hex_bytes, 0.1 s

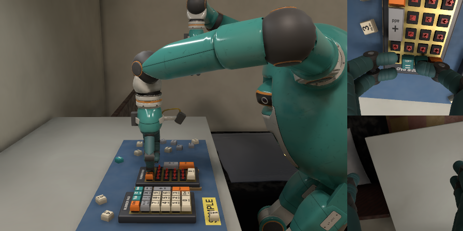R 84 129 1203, 0 100 0, -12 0 -99, 126, tips 0 -75 146, 12 74 147, -12 74 147. L -56 304 702, 1 100 2, 2 1 -100, 22, tips 0 22 130, 12 -17 131, -12 -17 131. Camera 349, 0 25 97, 100 1 0

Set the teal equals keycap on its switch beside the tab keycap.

8008008008008008000008008008008008008008008008007F57797EE8D87EB802D4B8007E88048007ED7FF8007ED800
